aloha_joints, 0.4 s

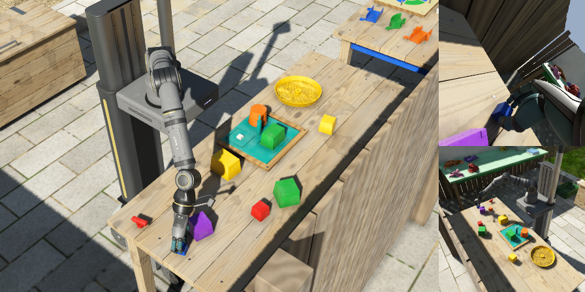R joints 41 63 5 70 -61 27 82, 500 -403 34, 0 0 -100, 31 -95 0, 28, tips 13 19 104, 18 59 105, 4 60 105. Torso joints 576. Base. Camera 1181 -1033 1335, -46 56 -69, 78 63 -2
[0.720, 1.097, 0.094, 1.219, -1.058, 0.469, 1.438, 0.35, 0.013, 0.019, 0.104, 0.018, 0.059, 0.105, 0.004, 0.060, 0.105, 0.576, 0.000, 0.000, 0.000]

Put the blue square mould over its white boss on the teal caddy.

[0.709, 1.125, 0.079, 1.203, -1.065, 0.456, 1.457, 0.10, 0.013, 0.024, 0.104, 0.018, 0.054, 0.105, 0.004, 0.055, 0.105, 0.576, 0.000, 0.000, 0.000]
